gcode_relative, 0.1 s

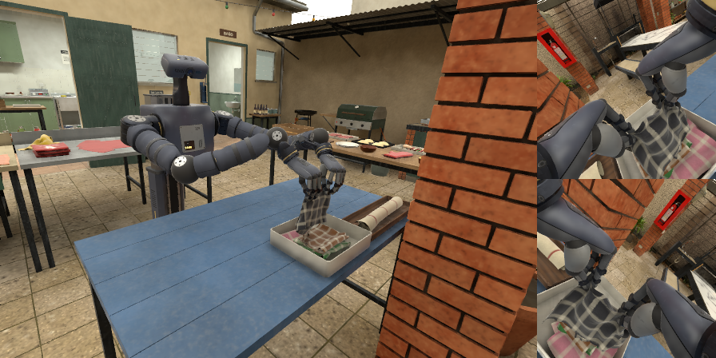R 723 7 194, 12 7 -99, 98 12 13, 0, tips 16 36 125, 22 49 125, 3 52 124, -13 47 122, -28 49 109. L 735 100 187, 7 -26 -96, -91 38 -17, 0, tips 16 -39 124, 22 -52 126, 4 -51 124, -13 -47 122, -28 -49 109. Base. Camera 1106 -750 529, -56 76 -32, 79 61 4

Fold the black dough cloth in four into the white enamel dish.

T1 G91 G1 X-3.8 Y-1.4 Z9.1 A-2.0 B0.6 C0.7 S0.0
T2 G91 G1 X-5.2 Y-2.3 Z5.4 A-1.9 B0.5 C0.8 S0.0
